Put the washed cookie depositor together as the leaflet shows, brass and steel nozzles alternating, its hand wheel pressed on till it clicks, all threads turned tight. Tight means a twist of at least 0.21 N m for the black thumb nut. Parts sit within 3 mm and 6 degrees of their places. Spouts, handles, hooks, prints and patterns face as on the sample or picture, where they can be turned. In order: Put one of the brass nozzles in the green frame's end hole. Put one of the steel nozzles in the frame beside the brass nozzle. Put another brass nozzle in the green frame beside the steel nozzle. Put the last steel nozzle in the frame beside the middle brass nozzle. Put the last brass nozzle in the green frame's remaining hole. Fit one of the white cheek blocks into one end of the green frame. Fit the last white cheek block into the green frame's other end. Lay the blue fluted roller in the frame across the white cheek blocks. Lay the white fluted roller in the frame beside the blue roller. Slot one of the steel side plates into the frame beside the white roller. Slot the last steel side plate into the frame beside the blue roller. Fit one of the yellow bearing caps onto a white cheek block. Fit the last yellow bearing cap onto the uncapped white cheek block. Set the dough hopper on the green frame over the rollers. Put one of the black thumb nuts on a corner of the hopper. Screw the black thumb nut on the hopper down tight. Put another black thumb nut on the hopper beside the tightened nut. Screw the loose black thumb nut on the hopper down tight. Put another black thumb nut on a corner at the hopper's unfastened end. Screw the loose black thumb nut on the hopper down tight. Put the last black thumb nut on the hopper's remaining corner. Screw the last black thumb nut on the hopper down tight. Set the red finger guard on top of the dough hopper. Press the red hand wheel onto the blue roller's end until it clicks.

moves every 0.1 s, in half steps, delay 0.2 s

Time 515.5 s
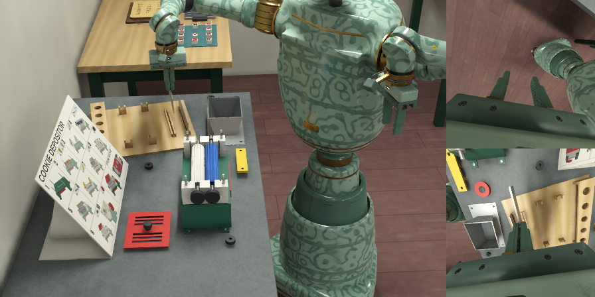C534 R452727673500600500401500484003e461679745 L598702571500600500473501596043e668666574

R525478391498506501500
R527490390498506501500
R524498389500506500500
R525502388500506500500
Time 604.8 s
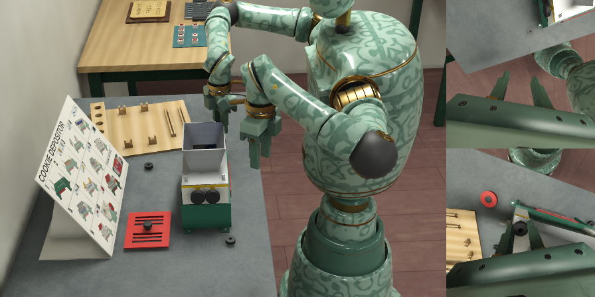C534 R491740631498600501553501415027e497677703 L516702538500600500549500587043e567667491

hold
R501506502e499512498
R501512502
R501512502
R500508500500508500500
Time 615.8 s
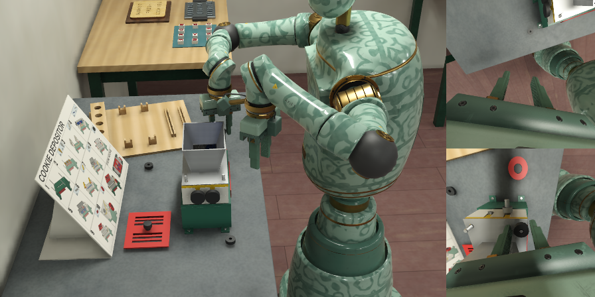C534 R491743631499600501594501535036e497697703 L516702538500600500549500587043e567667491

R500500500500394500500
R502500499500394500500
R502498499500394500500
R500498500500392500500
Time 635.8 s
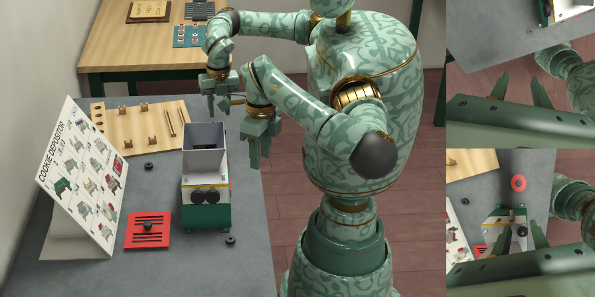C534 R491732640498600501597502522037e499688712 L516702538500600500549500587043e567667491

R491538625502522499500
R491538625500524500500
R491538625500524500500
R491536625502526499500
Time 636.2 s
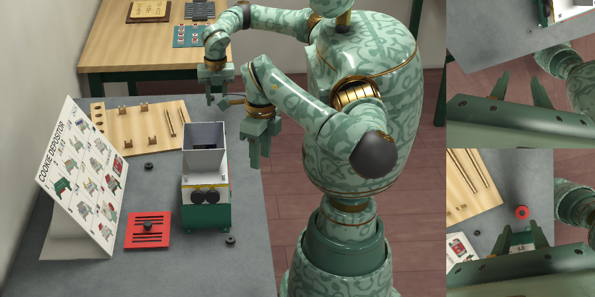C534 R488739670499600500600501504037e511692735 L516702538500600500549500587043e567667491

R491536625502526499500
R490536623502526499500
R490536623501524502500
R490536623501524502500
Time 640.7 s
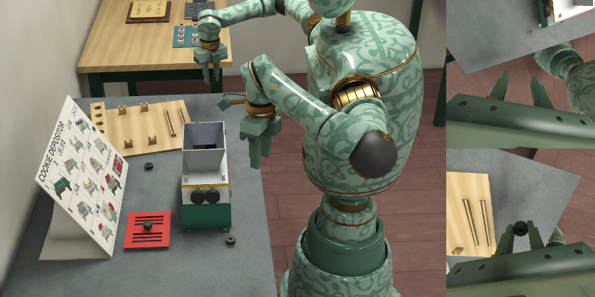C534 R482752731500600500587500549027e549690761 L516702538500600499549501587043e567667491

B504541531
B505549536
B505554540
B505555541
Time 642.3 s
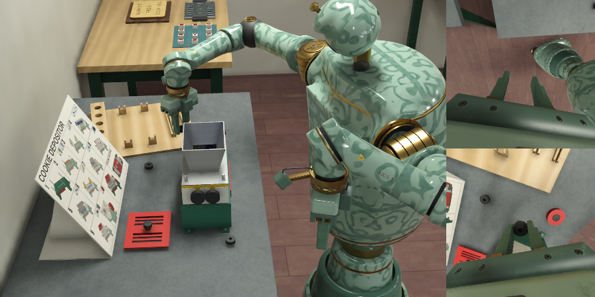C534 R460752650500600500572500569027e517690696 L543702471500600500525500597043e605667439

hold
hold
R502496499500496500500
R502482499500470500500
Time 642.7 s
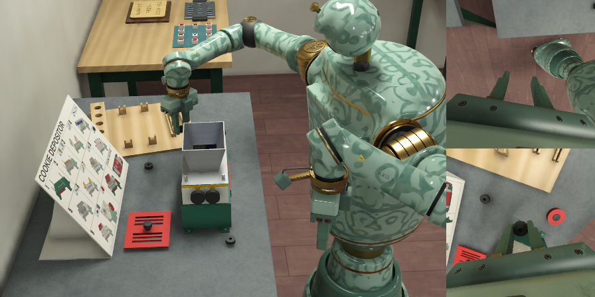C534 R460752650500600500572500570027e517690696 L543702471500600500525500597043e605667439

R501468497500442500500
R503466493500424500500
R503472491500412500500
R503476491500408500500
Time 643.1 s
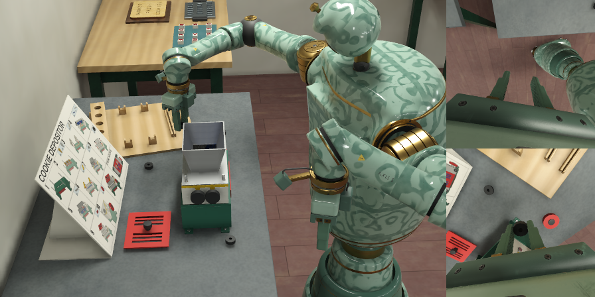C534 R460747649500600500549500587027e517689696 L543702471500600499525500597043e605667439

R505478489500408500500
R505480487498406501500
R504482485498406501500
R504484485500408500500
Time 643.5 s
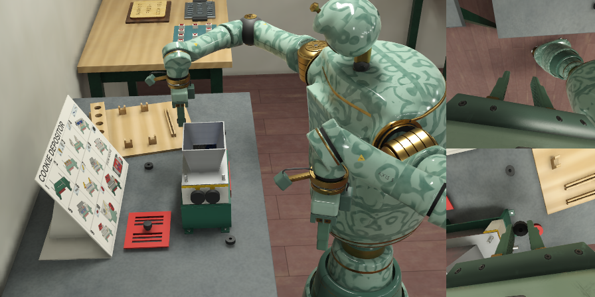C534 R461742647500600500482500598027e516688695 L543702471500600500525500597043e605667439

R506486484500408500500
R506486484500406500500
R506488484500406500500
R506488484498408501500e495488496
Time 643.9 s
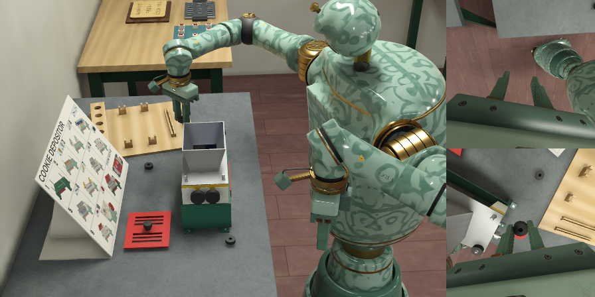C534 R462739643500600500423500563027e515687694 L543702471500600500525500597043e605667439

R506488484497408499500e496486498
R508488483500406500500
R506490481500406500500
R505488482500406500500
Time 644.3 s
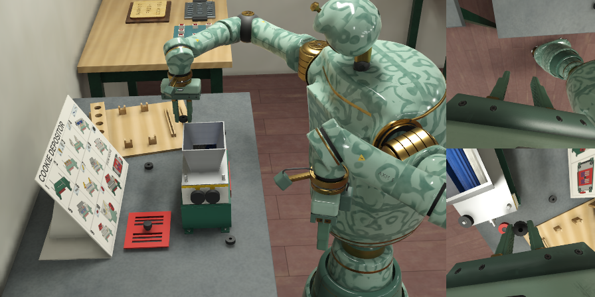C534 R464736640500600500400500498027e514685693 L543702471500600500525500597043e605667439

R508488483498408501500
R509488482498408501500
R508486480500406500500
R506488477500406500500
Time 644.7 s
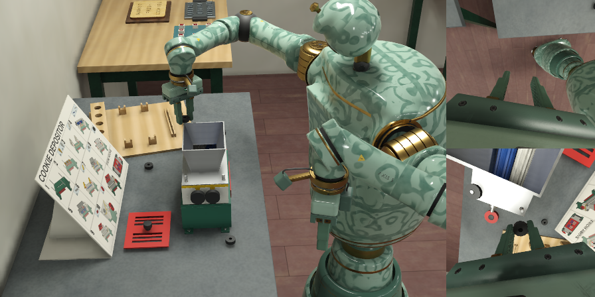C534 R465734636500600500419500441027e512684692 L543702471500600500525500597043e605667439

R507496476500410500500
R506512481500426500500
R505526489500444500500
R502520496498470501500
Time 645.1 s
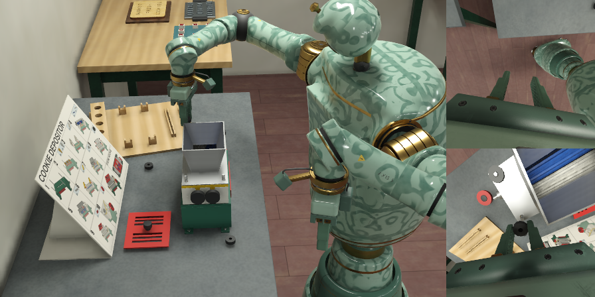C534 R466733631500600500483500401027e509682690 L543702471500600500525500597043e605667439

R502506499498490501500
hold
hold
R498506501
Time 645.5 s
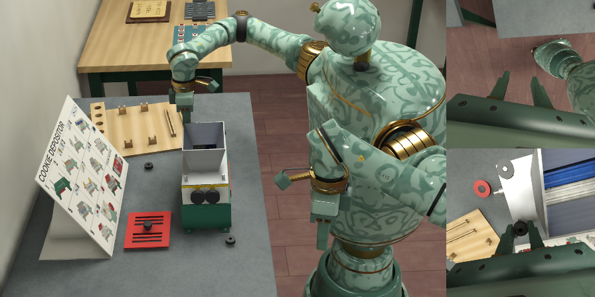C534 R467736630500600500503500400027e509683690 L543702471500600499525500597043e605667439

R498514504501500502500
R499516503
R501514502
R500510500
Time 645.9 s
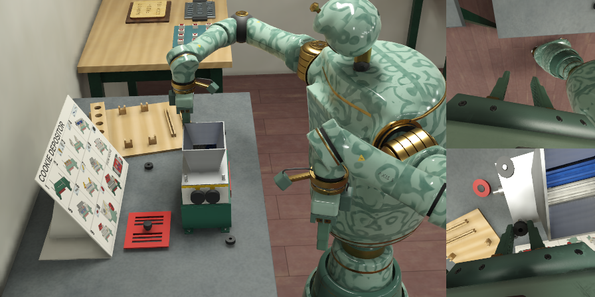C534 R466738630499600500503500400027e509683690 L543702471500600500525500597043e605667439

R500506500
hold
hold
R502500499
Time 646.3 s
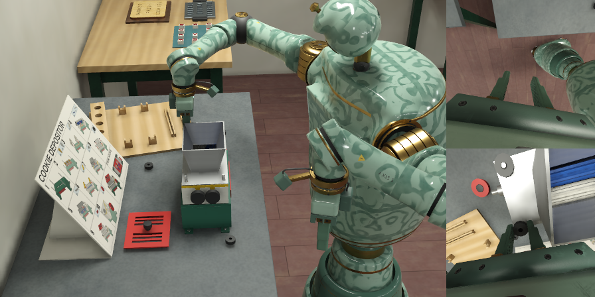C534 R466740630499600500503500400027e509684690 L543702471500600500525500597043e605667439

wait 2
R501506502
R501512502
R500512500
R500508500500506500500
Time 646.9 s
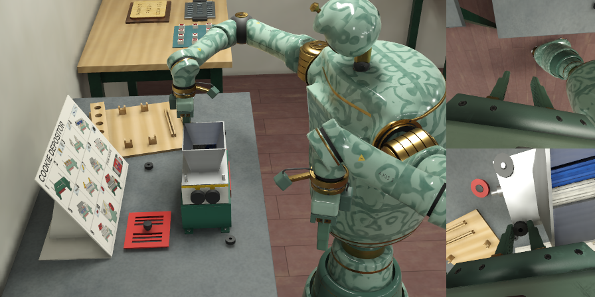C534 R466741630499600500503500400027e509684690 L543702471500600500525500597043e605667439

R501504502500544500500
R501504502499586498500e500500500
R501504502499606498500
R501504502500610500500
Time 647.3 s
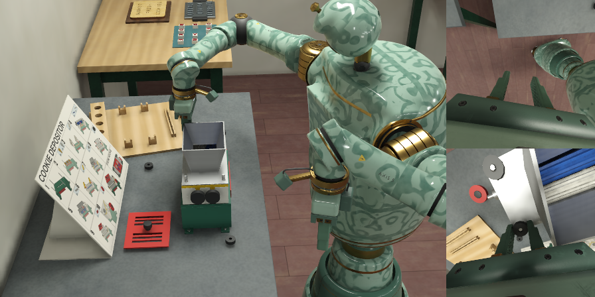C534 R466742630499600500480500402027e509685690 L543702471500600500525500597043e605667439

R500504500500612500500
R500504500499612498500
R500504500500610500500
R501504502500610500500
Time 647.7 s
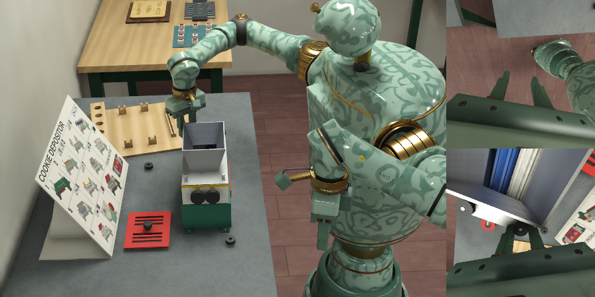C534 R466742630499600501415500447027e509686690 L543702471500600500525501597043e605667439

R501502502500612500500
R500502500500612500500
R500502500500610500500
R500502500500610500500
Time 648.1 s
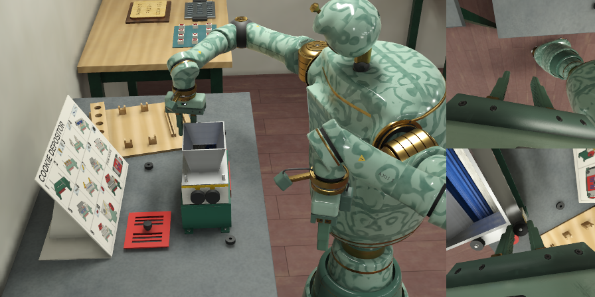C534 R466742630499600501404499527027e509688690 L543702471500600500525500597043e605667439

R500502500500610500500
R500502500500612500500
R501502502500610500500
R499502503500610500500e500502500
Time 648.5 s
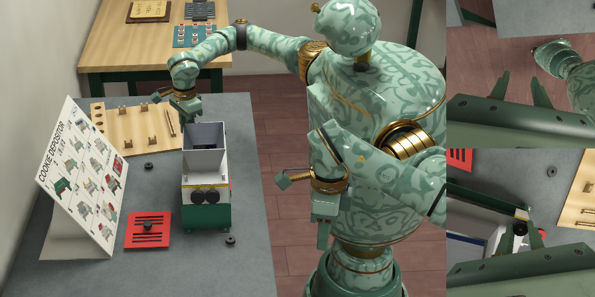C534 R467742630499600501453499589027e509690690 L543702471500600500525500597043e605667439

R499502503500610500500
R499502503500612500500
R499502503500612500500
R499502503500610500500
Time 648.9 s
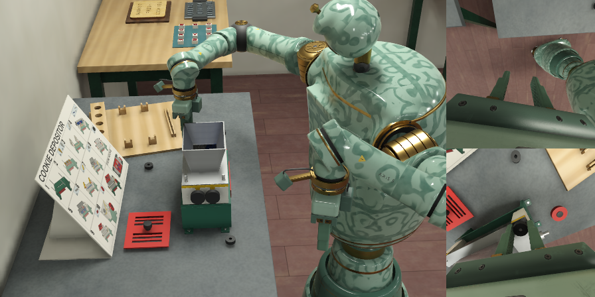C534 R467742630500600500533500594027e509691690 L543702471500600500525500597043e605667439

R499502503500610500500
R499502503500612500500
R499502503500612500500
R499502503500610500500
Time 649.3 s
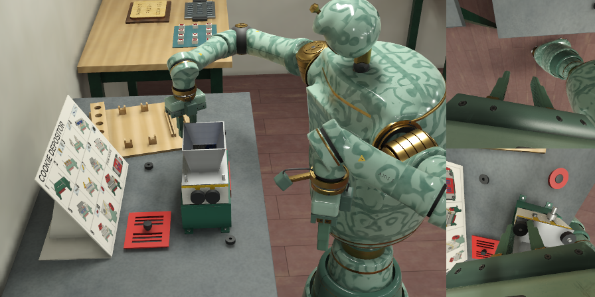C534 R467743630500600500592500540027e509693689 L543702471500600500525500597043e605667439

R499500503501610502500
R499500503501612502500
R499500503500612500500
R499500503500602500500
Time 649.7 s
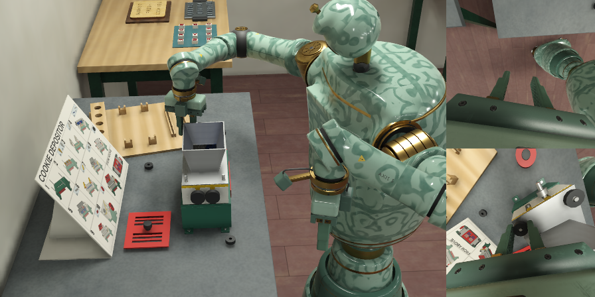C534 R466743630500600500592500460027e509696689 L543702471500600500525500597043e605667439

R499500503501564502500
R499500503501524502500
hold
hold
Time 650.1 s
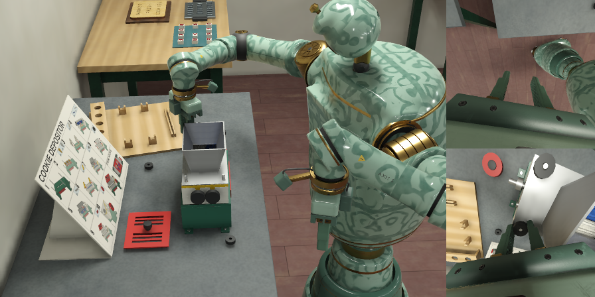C534 R466743630500600500554500416027e509698689 L543702471500600500525500597043e605667439

R499500503500456500510
R499500503500410500500
R501500502501394502500
R502498499501394502500
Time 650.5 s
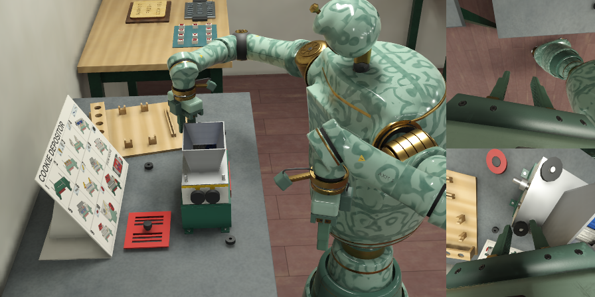C534 R466743630500600500570500429037e509698689 L543702471500600500525500597043e605667439

R502498499500392500500
R500500500500392500500
R501500502500394500500
R501500502500394500500e501482502
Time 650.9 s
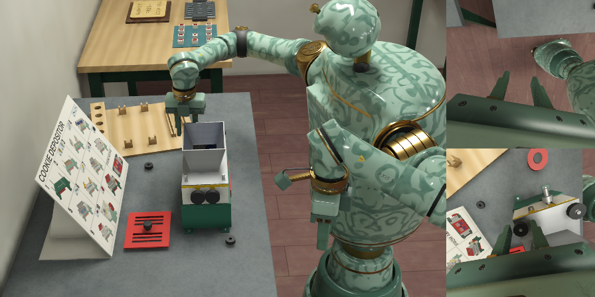C534 R466743630499600500600501502037e509695689 L543702471500600500525500597043e605667439

R500500500500394500500
R500498500500394500500
R502500499500394500500
R500498500500392500500
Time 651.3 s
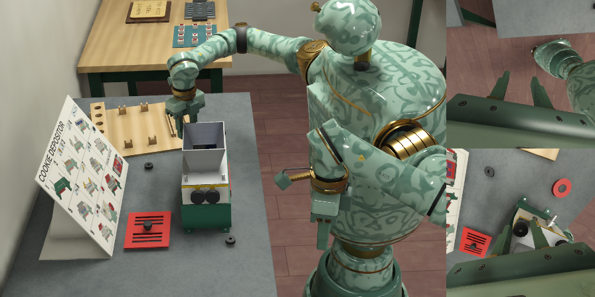C534 R466743630500600500568500573037e509692689 L543702471500600500525500597043e605667439

R501498502500392500500
R501498502498394501500
R502500499498394501500
R502500499500394500500
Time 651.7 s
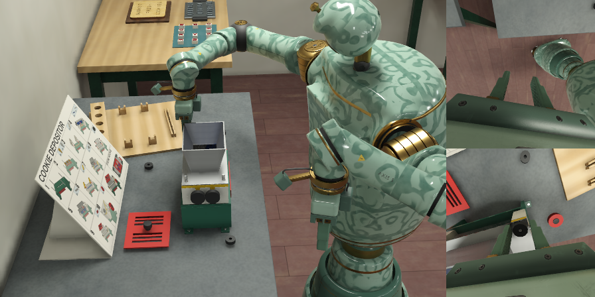C534 R466743630500600500494500600037e509691689 L543702471500600500525500597043e605667439

R500500500500392500500
R500498500500394500500
R501500502500394500500
R500500500498394501500
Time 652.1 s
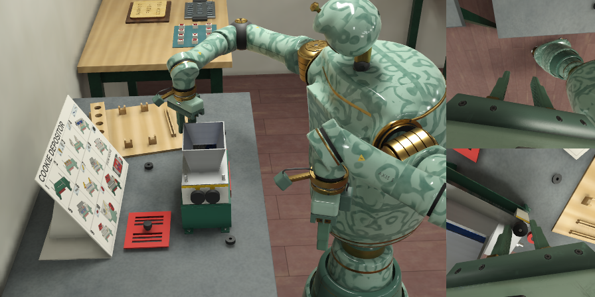C534 R466743630500600500424500565037e509689690 L543702471500600500525500597043e605667439

R500500500500394500500
R502498499500392500500
R502498499500392500500e501486502
R500498500500394500500
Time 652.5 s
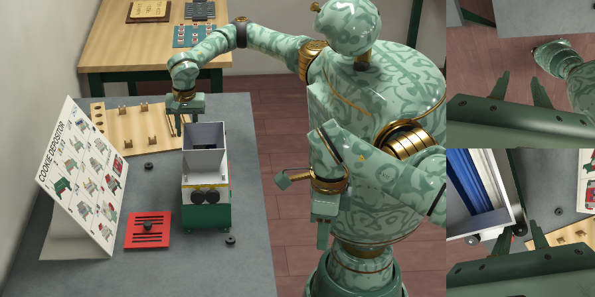C534 R466743630500600500400500491037e509688690 L543702471500600500525500597043e605667439

R500500500500394500500
R500500500500394500500
R500498500500394500500
R503500501500400500500
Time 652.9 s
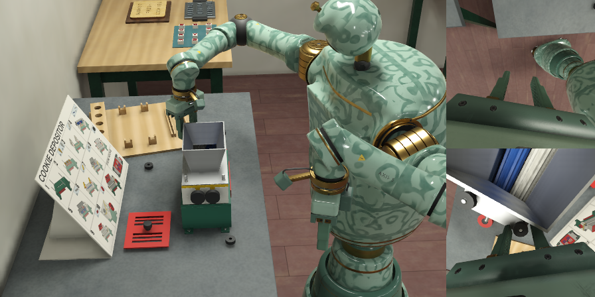C534 R466743630499600500438500422037e509686690 L543702471500600500525500597043e605666439

R503500501500436500500
R501500502500478500500
R500498500
hold
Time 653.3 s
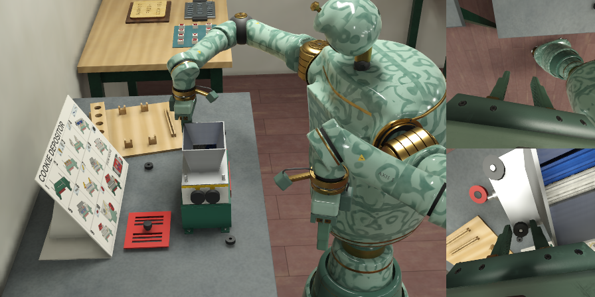C534 R467743630499600500491500400037e509685690 L543702471500600500525500597043e605667439

R500498500500508500479
R500500500500544500500
R500500500500584500500
R501500502500604500500
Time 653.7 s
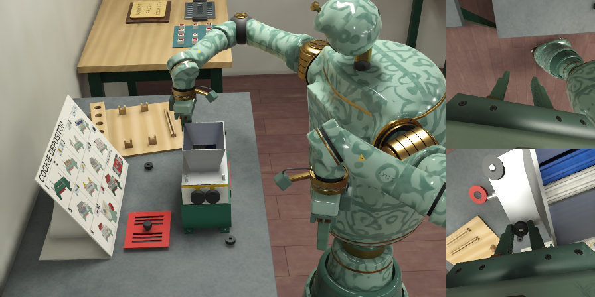C534 R466743630499600500485500401027e509685690 L543702471500600500525500597043e605667439

R500500500500608500500
R500500500500608500500
R500500500500606500500
R500500500500606500500
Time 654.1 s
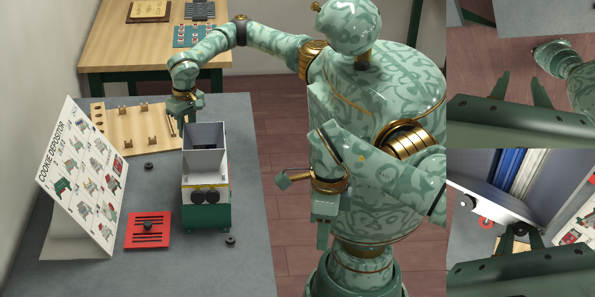C534 R466743630499600500427500432027e509686690 L543702471500600500525500597043e605667439

R501500502500606500500e501500502
R501500502500606500500
R500500500500608500500
R500500500500606500500
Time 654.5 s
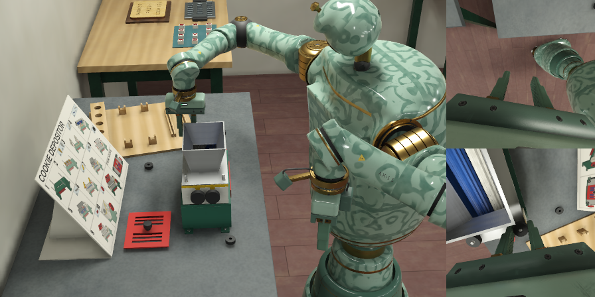C534 R466743630499600500401499515027e509687690 L543702471500600500525500597043e605667439

R500500500500606500500
R500500500500606500500
R501498502500606500500
R501498502500608500500
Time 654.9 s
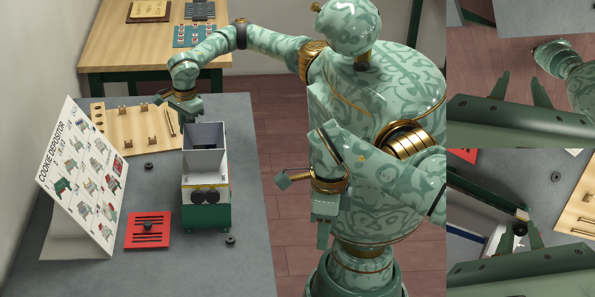C534 R466743630499600500434499575027e509689690 L543702471500600500525501597043e605667439

R501498502500608500500
R499498503500606500500
R499498503500606500500
R499498503500606500500
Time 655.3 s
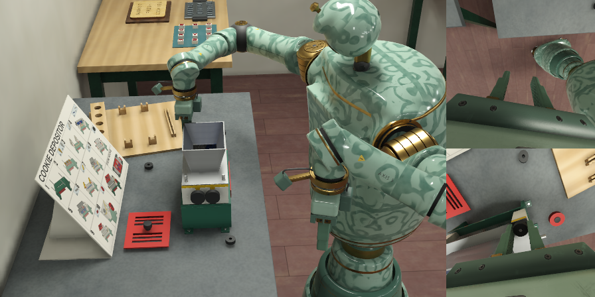C534 R467743630499600500518500598027e509691690 L543702471500600500525500597043e605667439

R499498503500606500500
R499498503500606500500
R499498503500608500500e500502500
R499498503500608500500
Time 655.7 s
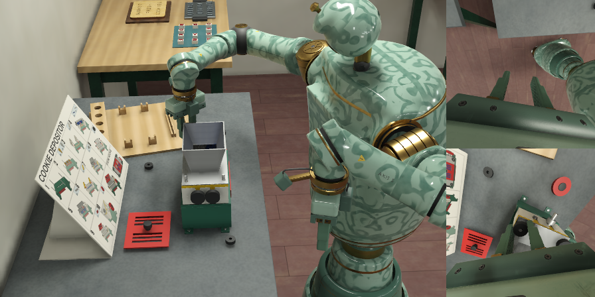C534 R467743630500600500583500556027e509693689 L543702471500600500525500597043e605667439

R499498503500606500500
R499498503501606502500
R499498503501606502500
R499498503500608500500
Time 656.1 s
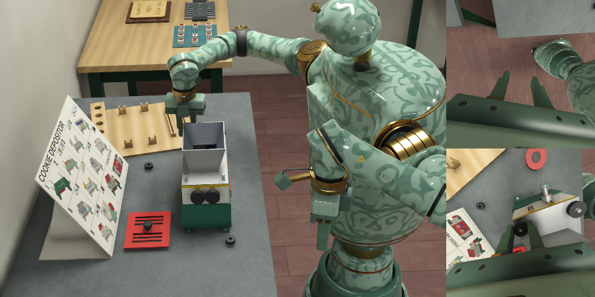C534 R467743630500600500598500479027e509695689 L543702471500600500525500597043e605667439

R499498503500600500500
R499498503501562502500
R499498503501522502500
hold
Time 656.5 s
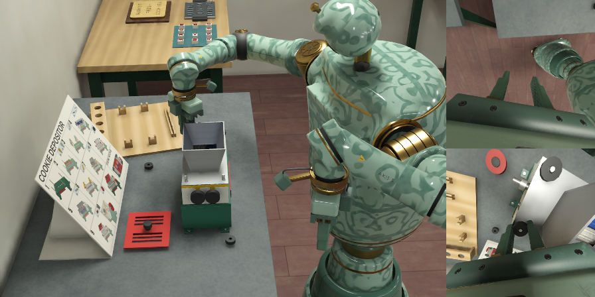C534 R466743630500600500558500419027e509698689 L543702471500600500525500597043e605667439

hold
R499498503501454502510
R499498503500410500500
R501498502500392500500
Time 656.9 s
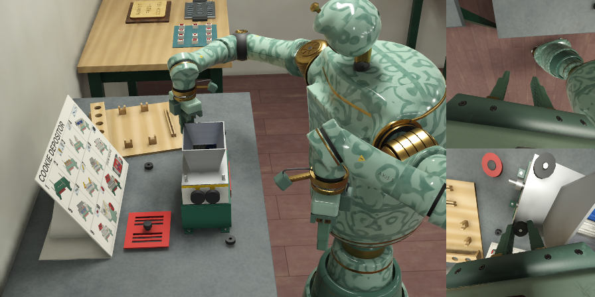C534 R466743630500600500558500418027e509698689 L543702471500600500525500597043e605667439

R501498502501392502500
R502498499501394502500
R502498499500394500500
R500500500500392500500
